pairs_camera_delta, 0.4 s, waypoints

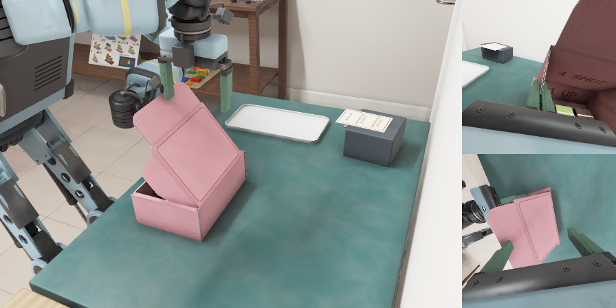R -64 -105 820, 1 83 56, 90 24 -37, 110. L -57 -45 963, 91 29 -30, -41 50 -76, 2. Base. Camera 583, -5 -84 -54

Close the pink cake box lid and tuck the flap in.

R: position x=-2 y=+58 z=+43 rotation rx=+6.7 ry=-9.3 rz=+11.7 | L: position x=+1 y=+3 z=+3 rotation rx=+0.9 ry=-0.9 rz=+0.6 grip=-2 | base forward=+0 left=+0 turn_left=+0.0
